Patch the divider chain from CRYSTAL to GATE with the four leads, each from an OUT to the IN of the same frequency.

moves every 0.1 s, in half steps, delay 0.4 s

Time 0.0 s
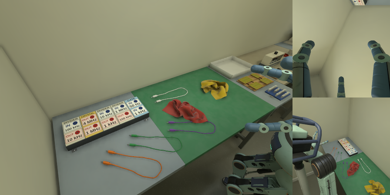C542 R559544303408506538462497408142t500418647i571541647m429541647e669503337

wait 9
R501500502t500501500i499500500m501500500
R506504516499502498500t500512500i490494500m510494500
R514508533495506496500
R521516551490510493500t500510499i491495499m509495499
R525526567484512489500t500507499i491495499m509495499
R529536583478518488500t500506500i490495500m510495500
R534546595473524486500t500505500i490494500m510494500
R539558600467532485500t500506500i489494500m511494500
R542566601459538482500t500507500i490494500m510494500
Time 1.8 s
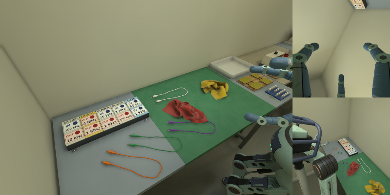C542 R562546309410511541458494409123t500430647i560535647m440535647e672503341

R543570593455540483500t500508500i490494500m510494500
R542568580454542485500t500508500i490494496m510494496
R541566568454544487500t500509500i490494492m510494492
R540562557453546491500t500509500i488493487m512493487
R537556546454546493500t500510498i490494490m510494490
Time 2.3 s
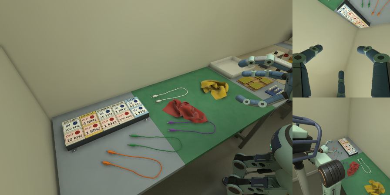C542 R572561335424535555436477427094t500440646i545526647m455526647e681502349

R534552536455546496500t500512493i490494494m510494494
R527546528454546500500t500512489i491495498m509495498
R523542521456548502500t500512489i495497499m505497499
R520538516458548503500t500510493i495497500m505497500
R515534513458548503500t500508497
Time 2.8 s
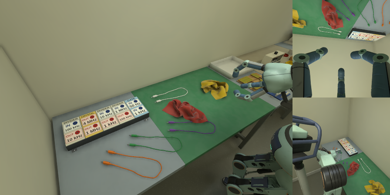C542 R584580353452567557412460473058t500454646i528516635m472516635e685501351

R510530509459548505500t500506499i498499500m502499500
R504528507461548506500t500505500
R500524506460550508500t500504500
R496522507462552508500t500504500
R493520509464552509500
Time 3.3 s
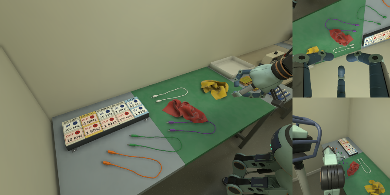C542 R591591358471585543413458525033t500471633i519511633m481511633e685501350

R489516509464552511500
R489514511466552511500
R486514515466554509500
R482512520468554510500
R481510524468554510500
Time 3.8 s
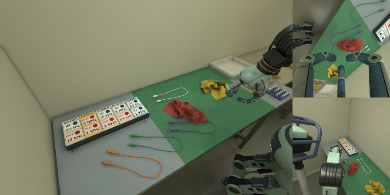C542 R591599359480596518445473579026t500479633i518511633m482511633e682502349

R484510527470554510500
R483512531472554511500
R484512537470556510500
R484510541472556511500
R487510546473558509500
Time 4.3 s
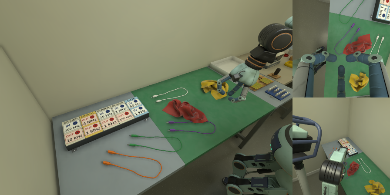C542 R587602363474597498494500600026t500479633i518511633m482511633e678502349

R489512549473558509500
R491512556475558510500
R494514559476558510500
R499516562476558510500
R502520567476558510500
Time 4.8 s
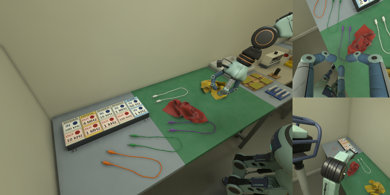C542 R582605373461592489543528586026t500479633i518511633m482511633e675503351

R507524571476558510500
R511528572479558509500
R517534567481554507500
R519538557484544506500
R517536542491532504500
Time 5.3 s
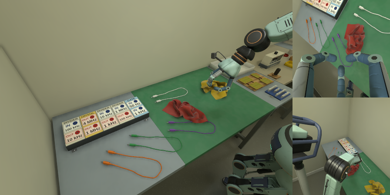C542 R581609390447585493576550541026t500479633i518511633m482511633e671504355

R513534527496522501500
R509526513498512499500
R505518505
R501510502500502500500
R500504500
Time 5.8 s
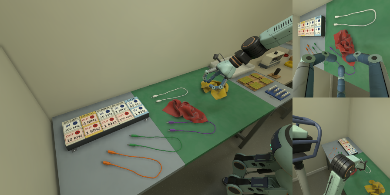C542 R585618407441581504581559496026t500479633i518511633m482511633e666507362

hold
hold
hold
B500501500
B502503500
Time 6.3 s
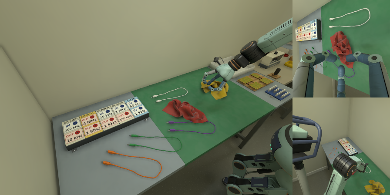C542 R586622409441581507580559490026t500479633i518511633m482511633e664508364

B503506500
B505510500
B507514500
B509517500
B510520500
B511523500
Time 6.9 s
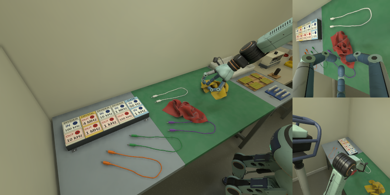C542 R584622408441581507580559491026t500479633i518511633m482511633e663508364

B513526500
B514528501
B515530501
B516532500
B517534500
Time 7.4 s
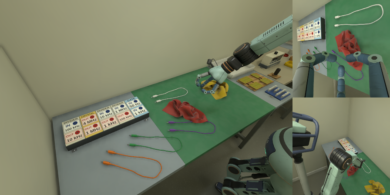C542 R574622403441581507580559491026t500479633i518511633m482511633e653508358

B518536500
B519537500
B519538500
B519538501
B519539501
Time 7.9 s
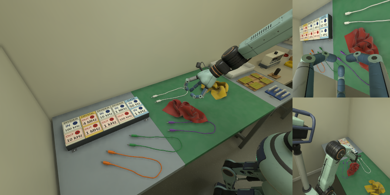C542 R556622393441581507580559491026t500479633i518511633m482511633e637508350

B519539500
B519538500
B519537500
B518536500
B518535500
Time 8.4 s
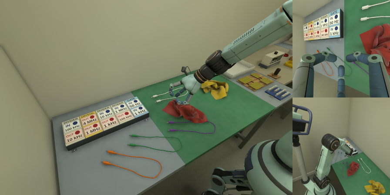C542 R535622382441581507580559491026t500479633i518511633m482511633e616508339

B517533501
B516532501
B514530500
B513528500
B512524500
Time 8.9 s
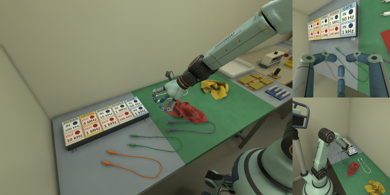C542 R515622372441581507580559491026t500479633i518511633m482511633e596508328

B511522500
B510519500
B508516500
B506512500
B504509500
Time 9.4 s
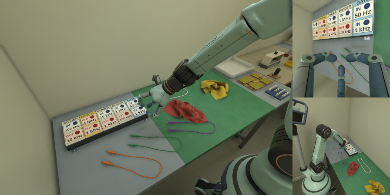C542 R500622363441581507580559491026t500479633i518511633m482511633e580508320

B503505500
hold
hold
hold
hold
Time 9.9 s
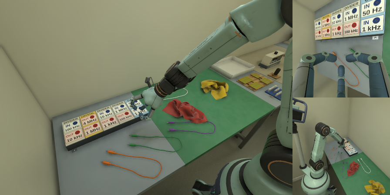C542 R493622360441581506580559491026t500479633i518511633m482511633e572508315

hold
hold
hold
R508510494
R516522488
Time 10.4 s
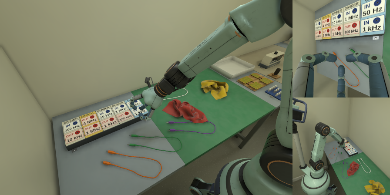C542 R493622360441581506580559491026t500479633i518511633m482511633e572508315

R523536486
R523546484500502500500
R521550485
R516548486
R508540492
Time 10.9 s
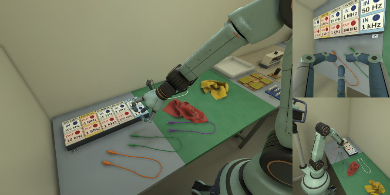C542 R495625358441581506580559491026t500479633i518511633m482511633e571508316

R505532495
R501520498
R500512500
R500506500
R500504500
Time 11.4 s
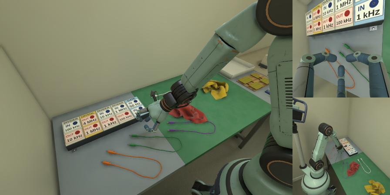C542 R499638355441581507580559490026t500479633i518511633m482511633e566511321

hold
hold
hold
R493508502
R486518504
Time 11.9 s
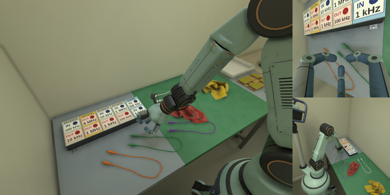C542 R499640355441581507580559490026t500479633i518511633m482511633e564513323

R484530506
R484538506
R484540506500498500500
R486538504
R491530504
R493522502
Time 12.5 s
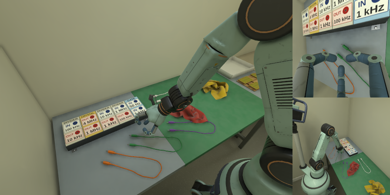C542 R497644356441581507580559490026t500479633i518511633m482511633e560515325

R496516499
R498510499
R500506500
hold
hold
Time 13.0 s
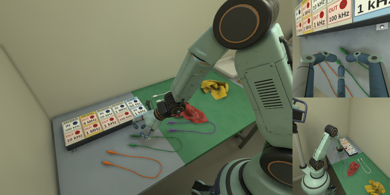C542 R494653357441581506580559491026t500479633i518511633m482511633e553522331

hold
hold
R489512501500498500500
R481526501
R479536502500496500500
R481540501
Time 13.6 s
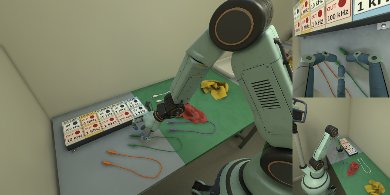C542 R493655357441581507580559491026t500479633i518511633m482511633e552523332

R485536500500498500500
R492530500
R498520501
R500514500
R500508500
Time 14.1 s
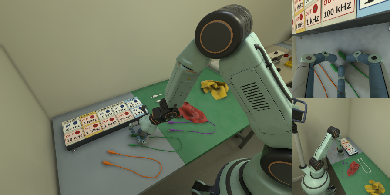C542 R489663357441581505580559493026t500479633i518511633m482511633e546529336

R500508500
hold
hold
R499504498t500505500i496500501m504499501
R497500497
R497504497i495499500m505499500
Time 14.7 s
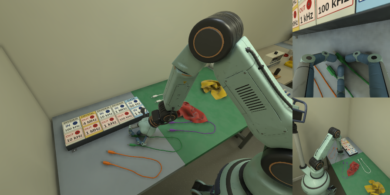C542 R488666357441581505581559493025t500479633i518509632m482509632e543533337

R499508498t500504500i495498500m505498500
R501508498t500504500i495498500m505498500
R500508500t500505499m505499500
R498510499t500500499i500502500m505499500
Rt500502498i496500498m504499498
R498510499t500503498i494499497m505499496
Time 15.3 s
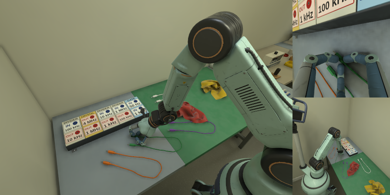C542 R488667357441581505581559493013t500485633i513506632m487506632e543533337

R498508499
R498502499
R498494499
R498486499i493499497m506499497
R500480500i493498496m507498496
R500474500t500502500m507497496
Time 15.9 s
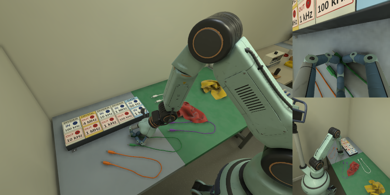C542 R488667357441581505581559493010t500487631i513504632m489504632e543533337

R500470500t500502499i493497495m507497495
R500472500i493497494m508497494
R500476500t500503498i492496494m509496494
R500482500t500504498i491496493m509496493
R500488500m510496493
